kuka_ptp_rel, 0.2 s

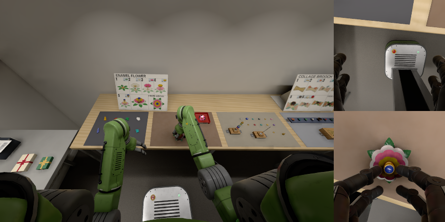R joints -11 -27 78 52 134 128 -145, 456 -125 41, 0 0 -100, 35 -94 0, 20, tips 19 -18 146, 18 18 147, -18 18 146, -18 -18 146. L joints -3 -55 82 87 117 152 -150, 344 182 103, 0 0 -100, 0 -100 0, 126, tips 18 74 147, 18 -74 147, -18 -74 147, -18 74 147. Torso joints 769. Base. Camera 108 -5 748, 63 -4 -78, -6 -100 0

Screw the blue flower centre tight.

R: PTP_REL {A1 -0.04, A2 -0.17, A3 -0.06, A4 0.17, A5 0.05, A6 -0.08, A7 0.10}
R: GRIP(12.8)
R: SET_thumb({thumb_x 0.0, thumb_y 4.7, thumb_z 0.1})
R: SET_index({index_x 0.0, index_y -4.9, index_z 0.0})
R: SET_middle({middle_x 0.0, middle_y -4.3, middle_z -0.1})
R: SET_ring({ring_x 0.0, ring_y 3.8, ring_z -0.2})
